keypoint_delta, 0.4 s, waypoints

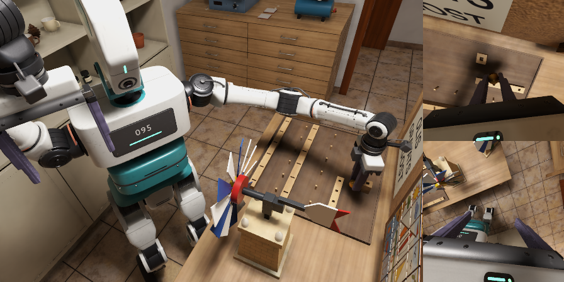R -290 372 360, 0 100 0, -86 0 -51, 128. L 433 807 597, 0 100 0, -14 0 -99, 30. Base. Camera 888, -5 69 72, 100 8 0

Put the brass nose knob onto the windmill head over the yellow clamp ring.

R499499502500501499500501499 L499499501505499529497500471 B439500500
